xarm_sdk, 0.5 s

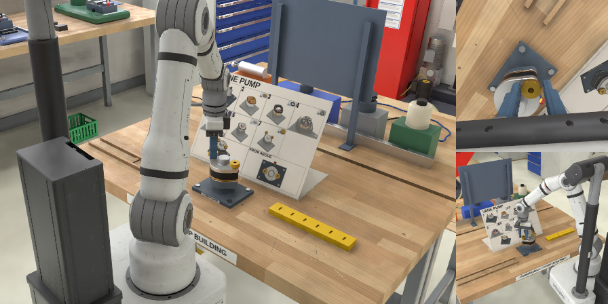R 436 246 971, 0 0 -100, 66 76 0, 33. Base. Camera -474 -720 1675, 63 62 -47, 72 -70 3
arm.set_servo_cartesian([435.7, 246.5, 971.3, -179.8, -0.2, 139.1])
arm.set_gripper_position(254)
base.move(0.0, 0.0, 0.0)

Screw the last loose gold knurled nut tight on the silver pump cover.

arm.set_servo_cartesian([435.8, 246.4, 972.0, -180.3, -0.3, 147.4])
base.move(0.1, 0.0, 0.0)
